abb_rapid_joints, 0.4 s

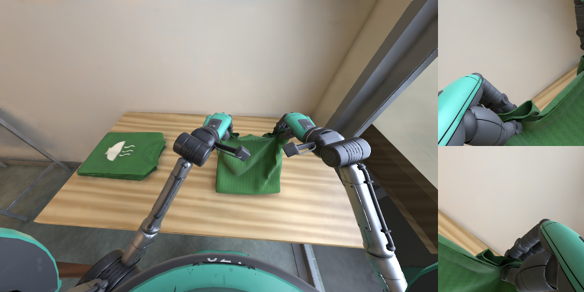R joints -1 23 -3 134 20 -59 12, 482 -182 1054, 48 16 -86, 85 15 50, 0, tips 15 39 126, 21 53 126, 2 50 126, -12 47 121, -27 48 109. L joints 8 4 -31 127 -10 -65 20, 469 -8 1053, 46 -21 -86, -84 21 -50, 0, tips 15 -40 125, 22 -52 126, 4 -51 126, -13 -47 121, -28 -49 110. Torso joints 345. Base. Head 3 46. Camera 97 4 1401, 67 4 -74, 5 -100 0
T_ROB_R: MoveAbsJ [-1.0,23.5,-2.6,133.7,20.0,-58.6,12.2], vmax, fine, tool0;
T_ROB_R: g_MoveTo 0.0;
T_ROB_R: Set_thumb [14.6,39.0,125.5];
T_ROB_R: Set_index [21.1,53.5,126.3];
T_ROB_R: Set_middle [1.7,50.1,126.3];
T_ROB_R: Set_ring [-12.4,46.7,121.5];
T_ROB_R: Set_little [-27.2,48.5,109.2];
T_ROB_L: MoveAbsJ [8.0,4.4,-31.4,127.5,-9.7,-64.7,19.9], vmax, fine, tool0;
T_ROB_L: g_MoveTo 0.0;
T_ROB_L: Set_thumb [15.0,-39.7,124.7];
T_ROB_L: Set_index [22.2,-52.1,126.2];
T_ROB_L: Set_middle [4.1,-50.9,126.2];
T_ROB_L: Set_ring [-12.6,-47.2,121.2];
T_ROB_L: Set_little [-27.9,-49.0,109.5];
Set_torso [345.3];
Set_base [0.0,0.0,0.0];
Set_head [2.9,45.7];

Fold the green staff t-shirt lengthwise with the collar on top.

T_ROB_R: MoveAbsJ [8.5,24.2,-5.5,124.7,24.5,-63.4,11.1], vmax, fine, tool0;
T_ROB_R: Set_thumb [18.2,72.5,110.1];
T_ROB_R: Set_index [19.5,35.6,118.8];
T_ROB_R: Set_middle [4.5,39.9,120.9];
T_ROB_R: Set_ring [-12.3,46.4,121.2];
T_ROB_R: Set_little [-27.5,49.2,109.2];
T_ROB_L: MoveAbsJ [18.3,7.3,-33.3,119.1,-6.4,-69.9,27.8], vmax, fine, tool0;
T_ROB_L: Set_thumb [21.0,-82.5,98.4];
T_ROB_L: Set_index [18.2,-25.5,112.2];
T_ROB_L: Set_middle [4.8,-36.7,118.0];
T_ROB_L: Set_little [-27.7,-49.8,109.5];
Set_base [0.1,0.0,0.0];
